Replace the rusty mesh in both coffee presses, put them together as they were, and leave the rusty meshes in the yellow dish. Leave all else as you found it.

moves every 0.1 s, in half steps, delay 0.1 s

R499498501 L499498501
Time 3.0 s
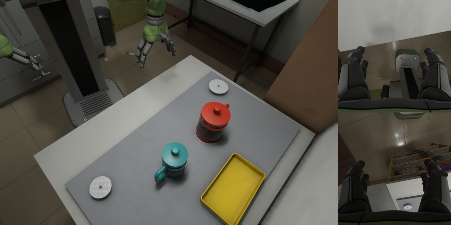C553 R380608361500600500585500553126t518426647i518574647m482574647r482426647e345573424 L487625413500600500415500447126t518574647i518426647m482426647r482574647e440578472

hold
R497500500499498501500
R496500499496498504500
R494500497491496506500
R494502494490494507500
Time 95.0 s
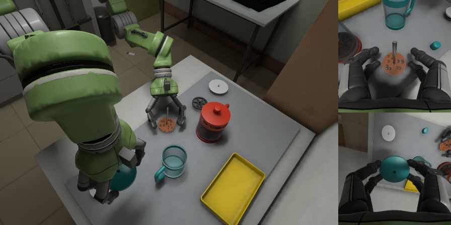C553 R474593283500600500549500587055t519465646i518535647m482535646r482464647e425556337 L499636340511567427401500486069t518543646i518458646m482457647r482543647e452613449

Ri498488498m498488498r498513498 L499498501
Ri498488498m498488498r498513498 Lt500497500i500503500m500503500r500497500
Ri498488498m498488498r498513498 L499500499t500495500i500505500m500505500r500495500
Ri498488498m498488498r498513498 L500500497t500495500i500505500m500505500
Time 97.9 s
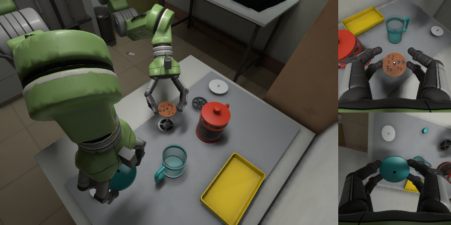C553 R474593283500600500549500587055t519465646i518535647m482535646r482464647e425556337 L499613339511567427401500486056t518536647i518465646m482464646r482536646e456606444

Ri498488498m498488498r498513498 L502454490500498500500m500501500
Ri498488498m498488498r498513498 L503466475500494500500m500501501
Ri498488498m498488498r498513498 L505480456499488501500r500498501
Ri498488498m498488498r498513498 L507492446499486501500
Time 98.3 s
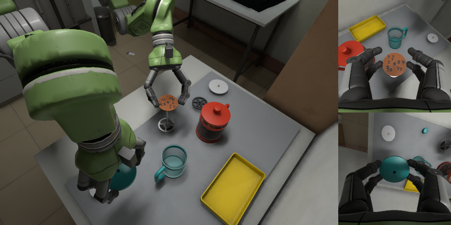C553 R474593283500600500549500587055t519465646i518535647m482535646r482464647e425556337 L499603336512567427401500484056t518536647i518465646m482464646r482536646e458601439

Ri498488498m498488498r498513498 L507496452499488499500
Ri498488498m498488498r498513498 L505498465499490499500
Ri498488498m498488498r498513498 L502498484
Ri498488498m498488498r498513498 L499498499
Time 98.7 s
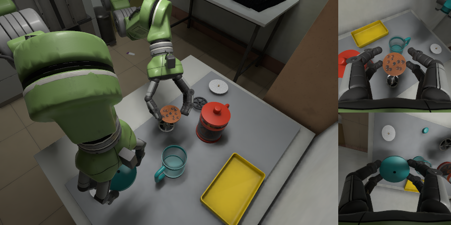C553 R474593282500600500549500587055t519465646i518535647m482535646r482464647e425556337 L501602326519567428403500475056t518536647i518465646m482464647r482536647e460599431

Ri498488498m498488498r498513498 Lr500498499
Ri498488498m498488498r498513498 Lm500502499
Ri498488498m498488498r498513498
Ri498488498m498488498r498513498
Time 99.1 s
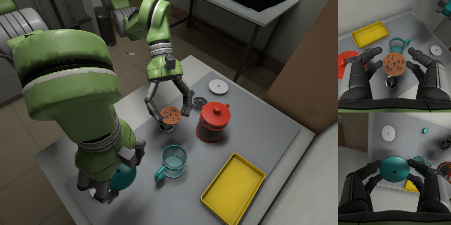C553 R474593283500600500549500587055t519465646i518535647m482535646r482464647e425556337 L501602325519567428403500474056t518536647i518465646m482464647r482536647e459599431

Ri498488498m498488498r498513498 L501500501500498500500
Ri498488498m498488498r498513498 L516500496499492499500r500499500
Ri498488498m498488498r498513498 L531498489496486499500m500501500
Ri498488498m498488498r498513498 L551498478494478497500
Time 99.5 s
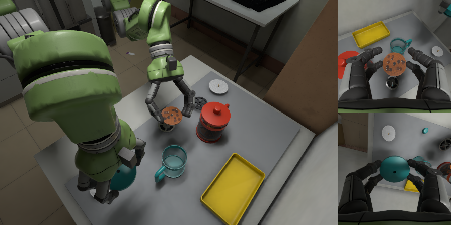C553 R474593283500600500549500587055t519465646i518535647m482535646r482464647e425556337 L503603325521566428404500472056t518536647i518465646m482464646r482536647e460599430

Ri498488498m498488498r498513498 L568500467493472496500
Ri498488498m498488498r498513498 L572502456492474497500
Ri498488498m498488498r498513498 L566506445492480497500
Ri498488498m498488498r498513498 L558508436
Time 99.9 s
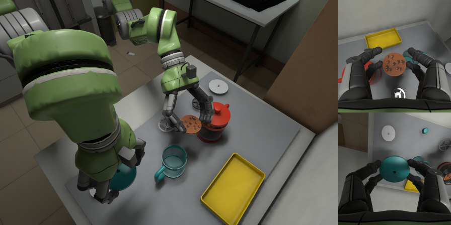C553 R474593283500600500549500587055t519465646i518535647m482535646r482464647e425556337 L519603315536562430411500454056t518536647i518465646m482464647r482536647e465596420

Ri498488498m498488498r498513498 L549510430496498496500
Ri498488498m498488498r498513498 L545512429
Ri498488498m498488498r498513498 L542518429496502499500
Ri498488498m498488498r498513498 L539530434496502499500
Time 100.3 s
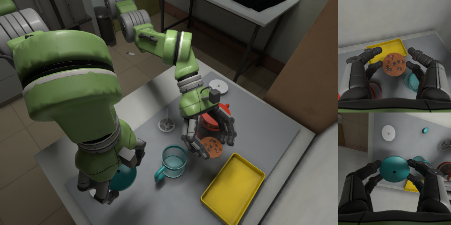C553 R474593282500600500550500587055t519465646i518535647m482535646r482464647e425556337 L529606301539560430413500452056t518536647i518465646m482464647r482536647e470591411

Ri498488498m498488498r498513498 L536544440
Ri498488498m498488498r498513498 L529558450
Ri498488498m498488498r498513498 L523564461
Ri498488498m498488498r498513498 L519566468
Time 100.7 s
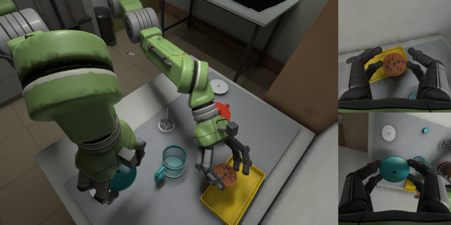C553 R474593282500600500550500587055t519465646i518535647m482535646r482464647e425556337 L537615287538559429412500452056t518536647i518465646m482464647r482536647e476584400

Ri498488498m498488498r498513498 L515562475
Ri498488498m498488498r498513498 L509554483
Ri498488498m498488498r498513498 L504546493499502499500
Ri498488498m498488498r498513498 L499532504
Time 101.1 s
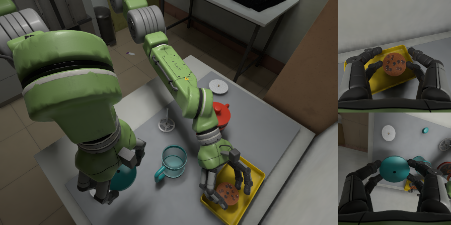C553 R474593282500600500550500587055t519465646i518535647m482535646r482464647e425556337 L540629280538559429412500452056t518536647i518465646m482464647r482536647e481577392

Ri498488498m498488498r498513498 L494520511r500499500
Ri498488498m498488498r498513498 L494508511
Ri498488498m498488498r498513498
Ri498488498m498488498r498513498
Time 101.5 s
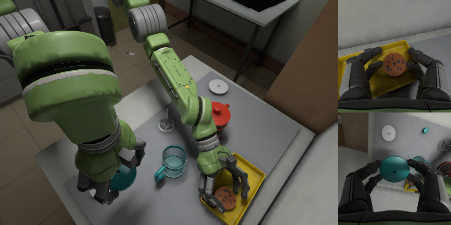C553 R474593282500600500549500587055t519465646i518535647m482535646r482464647e425556337 L541635280538559429412500453056t518536647i518465646m482464647r482536647e482576391

Ri498488497m498488497r498513497
Ri498488497m498488497r498513497
Ri498488498m498488498r498513498
Ri498488498m498489498r498513498 Lt500504500i500495500m500497500r500504499
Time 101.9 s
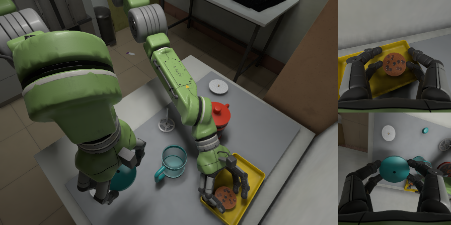C553 R474593282500600500549500587054t519465646i518535646m482535646r482464646e425556337 L541635280538559429412500453056t518536647i518465646m482464647r482536647e482576391

Ri498488498m498489498r498513498 Lm500496500r500505499
Ri498488498m498489498r498514498 Lm500496500r500505500
Ri498488498m498489498r498514498 Lr500503500
Ri498488498m498489498r498513498
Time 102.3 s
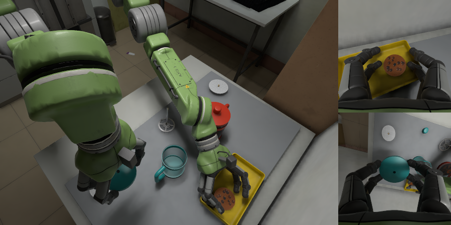C553 R474593282500600500549500587054t519465646i518535646m482535646r482464646e425556337 L541635280538559429412500453064t518540647i518460646m482461647r482540646e482576391

Ri498488498m498489498r498513498 Lr500501500
Ri498488498m498489498r498514498
Ri498488498m498489498r498514498 Lr500501501
Ri498488498m498489498r498514498
Ri498488498m498489498r498513498
Ri498488498m498489498r498513498 L496494507t500502500i500498500m500498500r500503500
Ri498488498m498489498r498514498 L497482506e500510503
Ri498488498m498489498r498514498 L497464506e498524507
Ri498488498m498489498r498514498 L496446510499498499500r500501500
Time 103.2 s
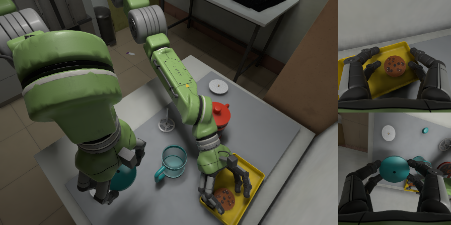C553 R474593282500600500549500587054t519465646i518535646m482535646r482464646e425556337 L541632279538559429412500453067t518542647i518459646m482459647r482543647e481577391

Ri498488498m498489498r498513498 L493432518496498499500r500499500
Ri498488498m498489498r498513498 L485428528494498497500
Ri498488498m498489498r498514498 L481426538490496496500
Ri498488498m498489498r498514498 L475422546487496493500
